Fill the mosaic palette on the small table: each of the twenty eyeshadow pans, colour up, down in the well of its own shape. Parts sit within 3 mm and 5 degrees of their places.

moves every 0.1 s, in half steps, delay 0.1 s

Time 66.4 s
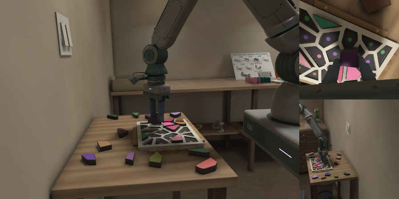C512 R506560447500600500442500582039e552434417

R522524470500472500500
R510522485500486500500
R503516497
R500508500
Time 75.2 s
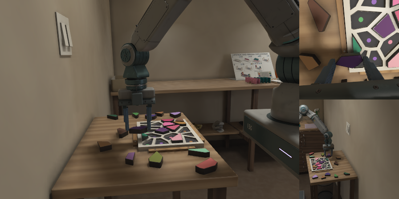C512 R490559425500600499600500500058e544446382

R540504535502576501500
R530512527500560500500
R521522519500540500500
R511524511501520498500
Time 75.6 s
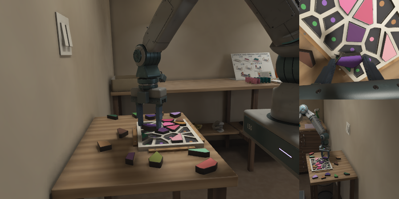C512 R499560432500600500584500446058e544446381

R505520504501508498500
R502512501
hold
hold
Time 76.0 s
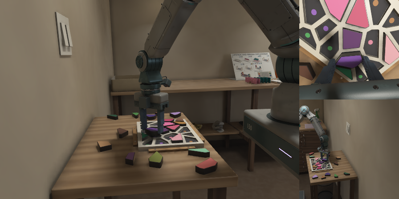C512 R500564433501600500579499438058e542449381

hold
R500500500499500502500
R502502501499500504500e503498499
R502502501500500504500
R500502500
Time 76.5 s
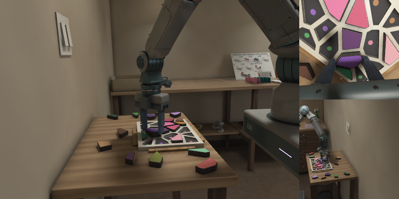C512 R501565433499600500579500438058e542448382

R500504500
R500508500
R500508500
R502506501
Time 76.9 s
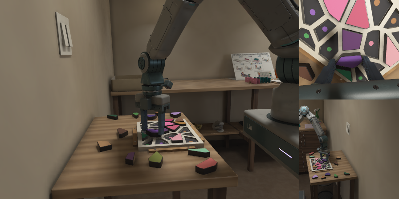C512 R501566433498600500579501438058e542449381

R502508501
R500508500
R500508500
R500500500
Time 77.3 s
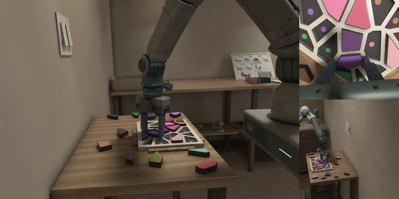C512 R501567433498600500579501438058e541450382

hold
hold
hold
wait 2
R500500500500500500510
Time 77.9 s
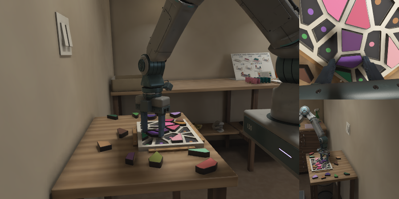C512 R501567433498600500579501438058e541449382

R500500500500500500504
hold
hold
R502498501
R502490501
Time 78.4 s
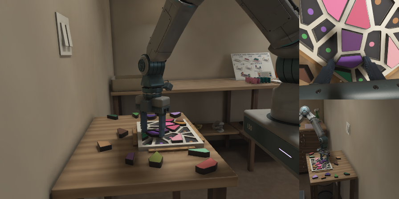C512 R501567433498600500579501438062e541449382

R501482498500498500500
R505470493500494500500
R512462481500488500500
R529466453500476500500
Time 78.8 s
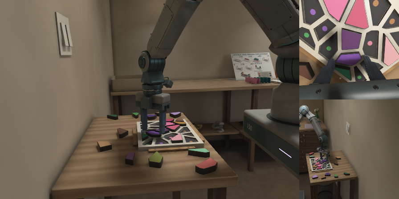C512 R501564433498600500580501440062e544447381

R545478423500460500500
R562490395501444498500
R574496381501434498500
R580500372501430498500
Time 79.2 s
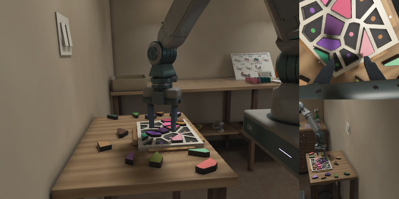C512 R510559418498600500594501465062e557437377

R577500373501430498500e585466480
R571502384501436498500e574476482
R561504404501448498500e557484486
R543504433499464497500e536490490
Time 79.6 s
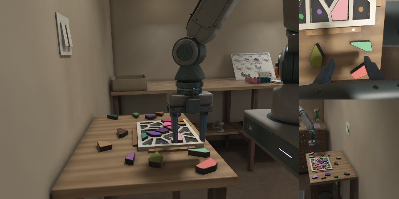C512 R526559391499600500599501515062e576430373

R524504460498478499500
R510502480
R504500495500498500500
hold
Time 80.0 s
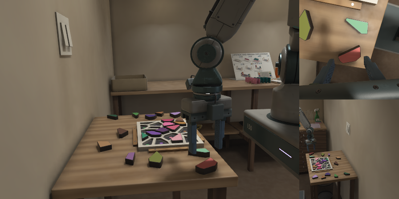C512 R532560381500600500594500533062e581428371

hold
R500510500500500500508
R500518500
R497526501
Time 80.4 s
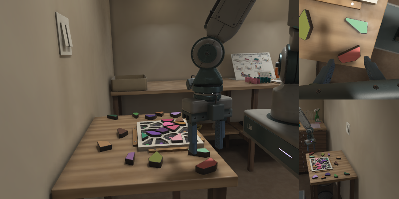C512 R533560381500600500594500533071e581429371

R499530502498500499500
R500532500
R500528500
R500520500
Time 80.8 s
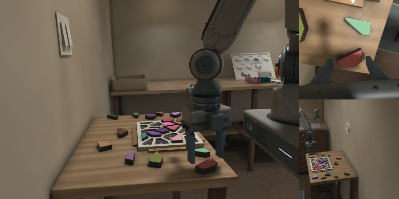C512 R532566381500600500594500533070e575432369

R500514500
hold
R500502500
hold
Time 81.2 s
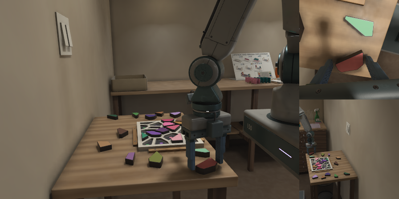C512 R532570381500600500594500534070e571433369

hold
R500500500500500500482
hold
hold
hold
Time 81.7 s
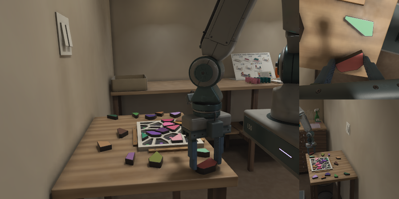C512 R532570381500600500594500533060e571433369

R500494500
R500486500
R500474500500498500500
R499462502500496500500
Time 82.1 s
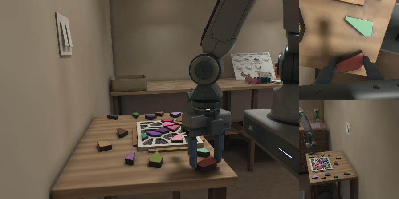C512 R532568381500600500594500534060e573433369

R499458508500488500500
R496464516500472500500
R491478524500452500500
R486490535500434500500
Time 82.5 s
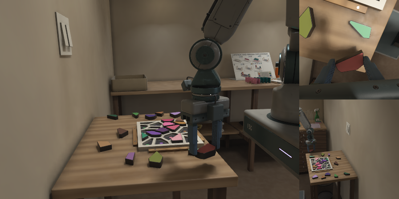C512 R532560383500600499588501548060e579428374

R486498542500422500500
R485500544500416500500
R485500544500416500500
R485500544500416500500e480498535
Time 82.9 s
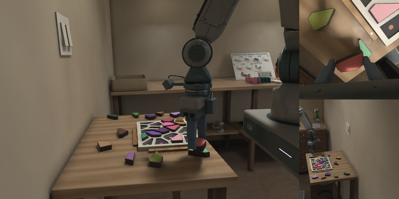C512 R528559393500600499540501592060e573426385

R485500544500414500500
R485500544500414500500
R485500544500414500500
R487500544500414500500
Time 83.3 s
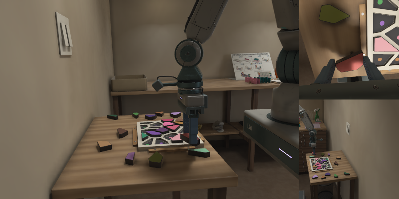C512 R526559401500600499486501599060e570426391

R487500544500414500500
R485500544500414500500
R485500544499414502500
R485500544499414502500
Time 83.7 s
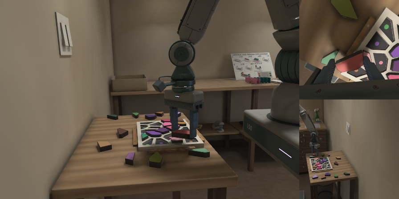C512 R522560411500600500424500565060e566426403

R485500544500414500500
R485500544500414500500e489504534
R485500544500414500500
R487498544499414502500
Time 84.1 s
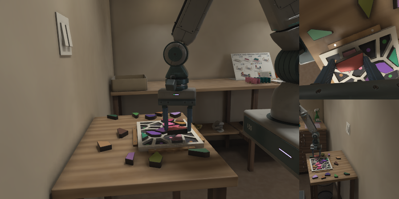C512 R519560421500600500400500506060e564426411

R486500542499420502500
R487504538500428500500
R491514529500442500500
R495522519500462500500
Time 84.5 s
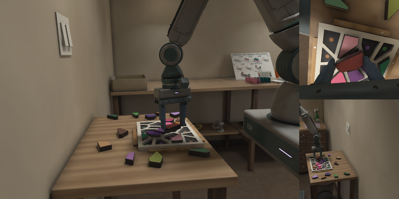C512 R517560428500600500409500458060e563427418

R496524509500480500500
R499520504
R500512500
hold
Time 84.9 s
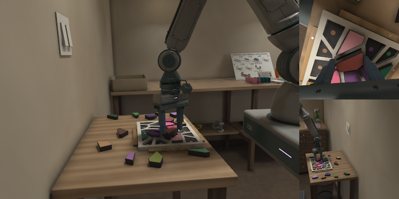C512 R516565430500600500416500447060e559430422

hold
hold
R500500500501500503500
hold
R502504501501500503500
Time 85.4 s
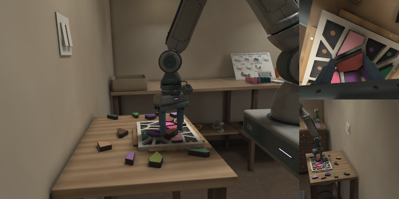C512 R516565430499600501415499447060e559430422

R500508500501500503500
R500510500
R500508500
R499508502
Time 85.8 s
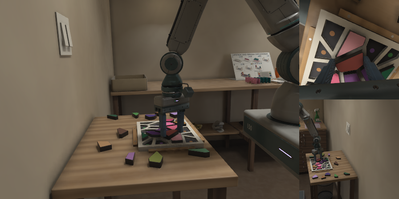C512 R516567430498600501415499447060e558431422

R500508500
R500506500
R500500500
hold
hold
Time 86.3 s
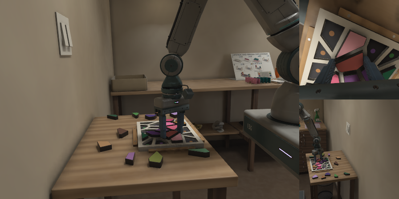C512 R516568430498600501415499447060e557431422

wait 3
R500500500500500500510
R500500500500500500508
hold
R500494500
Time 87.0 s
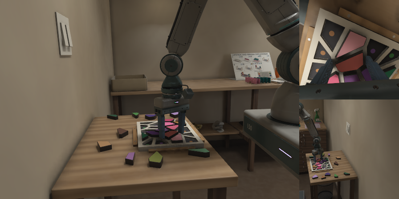C512 R516568430498600501415499447069e557431422

R500484500
R498470495
R492460488500504500500
R475462471500514500500
